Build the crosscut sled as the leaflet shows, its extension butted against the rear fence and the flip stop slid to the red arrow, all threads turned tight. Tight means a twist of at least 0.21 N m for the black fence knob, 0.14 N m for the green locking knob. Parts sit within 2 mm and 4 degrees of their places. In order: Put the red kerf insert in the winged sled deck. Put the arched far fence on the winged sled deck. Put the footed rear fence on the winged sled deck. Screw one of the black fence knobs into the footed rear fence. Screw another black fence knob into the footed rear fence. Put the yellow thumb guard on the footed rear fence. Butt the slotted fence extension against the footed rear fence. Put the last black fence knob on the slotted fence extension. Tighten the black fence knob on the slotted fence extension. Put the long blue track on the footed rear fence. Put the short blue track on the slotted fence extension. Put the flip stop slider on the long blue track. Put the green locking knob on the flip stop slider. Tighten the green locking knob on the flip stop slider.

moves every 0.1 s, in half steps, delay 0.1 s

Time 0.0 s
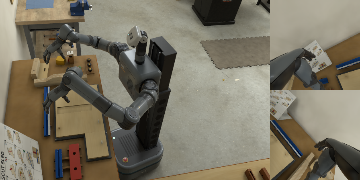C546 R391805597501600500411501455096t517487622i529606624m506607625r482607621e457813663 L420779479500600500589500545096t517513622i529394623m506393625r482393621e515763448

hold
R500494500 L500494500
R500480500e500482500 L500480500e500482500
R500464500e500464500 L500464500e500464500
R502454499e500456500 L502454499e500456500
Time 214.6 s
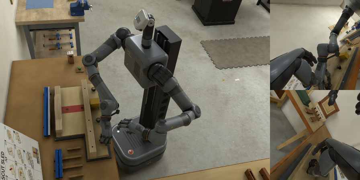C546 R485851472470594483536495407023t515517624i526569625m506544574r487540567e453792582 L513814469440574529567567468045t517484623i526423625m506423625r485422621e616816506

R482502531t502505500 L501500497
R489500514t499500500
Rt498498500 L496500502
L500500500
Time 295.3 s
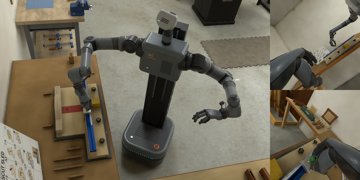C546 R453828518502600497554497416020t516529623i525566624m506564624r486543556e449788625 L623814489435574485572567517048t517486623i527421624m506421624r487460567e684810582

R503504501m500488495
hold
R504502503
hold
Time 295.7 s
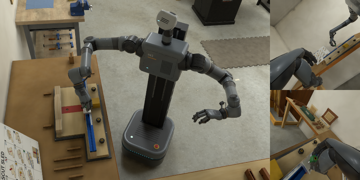C546 R454828518502600497554497416019t515530623i525566624m506564624r486543556e449788625 L623814489435574485572567517048t517486623i527421624m506421624r487460567e684810582

R499504503
hold
R497502504
hold
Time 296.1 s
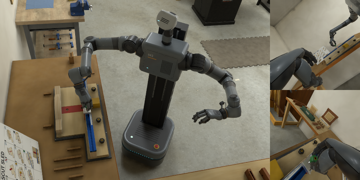C546 R454828518502600497554497416019t515530623i525566624m506564624r486543556e449788625 L623814489435574485572567517048t517486623i527421624m506421624r487460567e684810582

R496504502
R496500500t505525491i499485495m500489495
R496500497t505519494i499488496m500492497
R501500497
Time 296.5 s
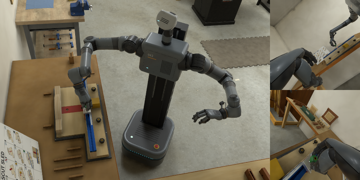C546 R453829518502600498554497416019t516529623i525566624m506564624r486543556e449788626 L623814489435574485572567517048t517486623i527421624m506421624r487460567e684810582

R504502498
Rt502520493
hold
hold
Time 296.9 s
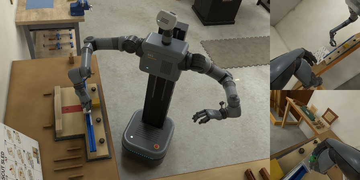C546 R454829518502600498554497416020t517529623i525566624m506564624r486543556e449788625 L623814489435574485572567517048t517486623i527421624m506421624r487460567e684810582

Rt502521493i499490498
R500504500
R500508500
R499510498
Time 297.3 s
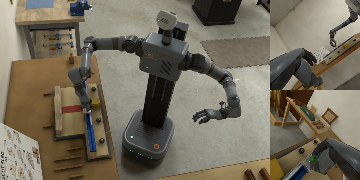C546 R454829518502600498554497416020t517529623i525567625m506564624r486543556e449788625 L623814489435574485572567517048t517486623i527421624m506421624r487460567e684810582

R497508499
R500508500
R500508500
R500510500
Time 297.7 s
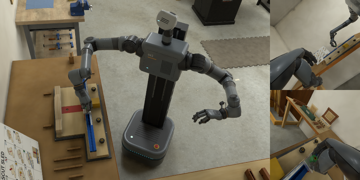C546 R454831518502600498554497416020t517529623i525567625m506564624r486543556e450789625 L623814489435574485572567517048t517486623i527421624m506421624r487460567e684810582

R498510501t503522492i499489497m500491496
R499500498t503524492m500490496
Ri499488496
hold
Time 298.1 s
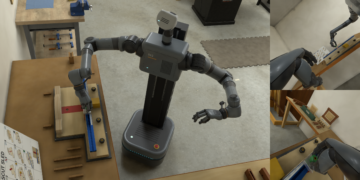C546 R454831518502600497554497416019t517530623i525567625m506564624r486543556e450789625 L623814489435574485572567517048t517486623i527421624m506421624r487460567e684810582

hold
hold
R503496501500498500500t502518494i499491498m500493497
R505494502500494500500t501508498i500496499m500497499
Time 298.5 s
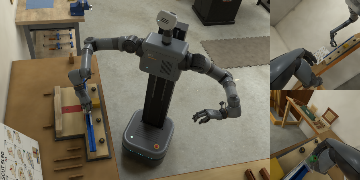C546 R454831518502600498554497416019t517530623i525567624m506564624r486543556e450789625 L623814489435574485572567517048t517486623i527421624m506421624r487460567e684810582

R503494501501480502500t500499500i500501500m500501500
R500496500501462502500t500499500
R500498500500436500500t500499500i500501500m500501500
R498498501500414500500t500498500i500502500m500502500
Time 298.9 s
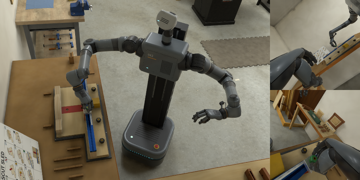C546 R454831518501600498567498426023t517528623i525569624m506566624r486543556e449790622 L623814489435574485572567517048t517486623i527421624m506421624r487460567e684810582

R497500499501404502500t500495500i500504500m500505500
R499500498503400501500t500493500i500505500m500506500r500499504
R501500497503400501500t500495500i500502500r500499505e504478403
R502500499501408502500t500498500r500499505e499450419
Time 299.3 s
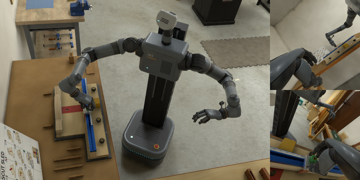C546 R454831518503600499600497496034t517522623i526573624m506571624r487542558e449793602 L623814489435574485572567517048t517486623i527421624m506421624r487460567e684810582

R498498501501444502500r500499505
R498498501501482502500r500499505
R499500503r500499504
Re497492499
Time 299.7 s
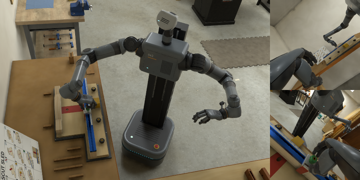C546 R454830518502600500595498531035t517521623i526572624m506573624r487541565e449787591 L623814489435574485572567517048t517486623i527421624m506421624r487460567e684810583

hold
hold
hold
hold
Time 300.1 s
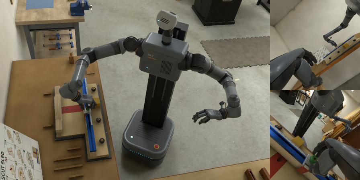C546 R454830518502600501595498530035t517521623i526572624m506573624r487541566e449786592 L623814489435574485572567517048t517486623i527421624m506421624r487460567e684810582

R501500502501502497500t500503500i500498500m500498500
R504500503501508497500t500508500i499492500m500492500e495488509
R504500503500522500500t500512500i499489500m500489500e490478520
R501500502500538500500t500502500i500499500m500499500
R499500503500562500500t501511497i500496498m500497498r500500499
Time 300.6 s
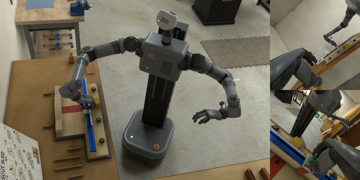C546 R454831518503600501597497522023t516527624i525566625m506566624r487541566e448784594 L623814488435574485572567517048t517486623i527421624m506421624r487460567e684810582

R499500503500582500500t503523492i499491497m500492496r500500497
R501500502499592498500t505530488i499486495m500487494
R503498501497594499500t505528489i499485495m500488495r500500497
R503498501497592499500t505528489i499483495m500487495r500500497
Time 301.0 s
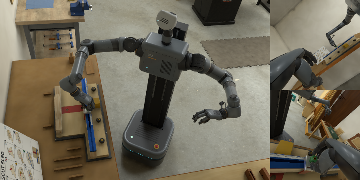C546 R454831518502600500594498466020t515530623i525567624m506565623r487541564e446780609 L622814489435574485572567517048t517486623i527421624m506421624r487460567e684810582

R504498500497592499500
R504498498500586500500r500500497
R502498499500580500500
R502500499497574499500t506528489r500501497
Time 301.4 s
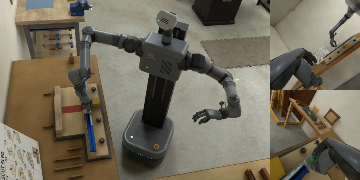C546 R454831518501600499557498418019t515530623i525566624m506565623r487541561e448766625 L623814489435574485572567517048t517486623i527421624m506421624r487460567e684810582

R504498498497566499500
R504498498498564501500
R504500498498568501500r500501498
R504500498497570499500
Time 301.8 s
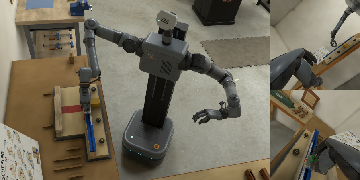C546 R455831518500600499500499400019t516530623i525566624m506564623r487542558e450756629 L623814489435574485572567517048t517486623i527421624m506421624r487460567e684810582

R503500496498576501500e489540487
R503500496500584500500
R500500496500590500500
R500500496500594500500
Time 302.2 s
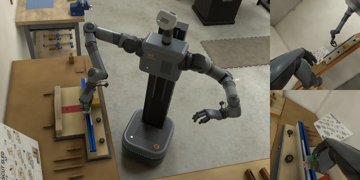C546 R455831518499600498452498412019t516530623i525566624m506564623r486542556e448764627 L623814489435574485572567517048t517486623i527421624m506421624r487460567e684810582

R500500496501594502500
R498500496501594502500
R498500496501586502500e511558411
R501500497501552502500
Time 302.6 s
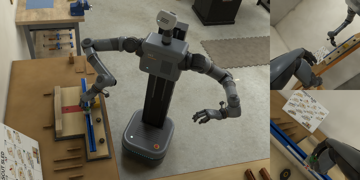C546 R455831517499600499404498472019t516530623i525566624m506564623r486542556e447786611 L623814489435574485572567517048t517486623i527421624m506421624r487460567e684810582

hold
Rt506525491i499485495m500490496
Rt505522493i499486496m500491497
Rt505520493i499488496m500493497
